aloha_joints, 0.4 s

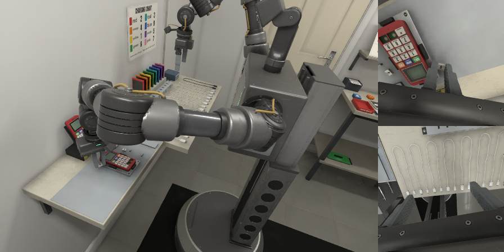R joints 162 12 -147 120 -30 47 -173, 422 -178 276, 0 0 -100, 0 -100 0, 110. L joints 107 36 -118 91 -72 13 104, 566 319 43, 0 0 -100, 64 76 0, 14. Torso joints 674. Base. Camera 208 790 645, 10 -80 -59, -97 -22 14
[1.870, 0.628, -2.053, 1.592, -1.258, 0.234, 1.813, 0.13, 2.819, 0.207, -2.558, 2.088, -0.515, 0.817, -3.011, 1.00, 0.674, 0.000, 0.000, 0.000]

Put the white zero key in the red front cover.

[1.955, 0.633, -2.129, 1.767, -1.192, 0.239, 1.079, 0.10, 2.821, 0.207, -2.557, 2.088, -0.515, 0.819, -3.011, 1.00, 0.673, 0.000, 0.000, 0.000]
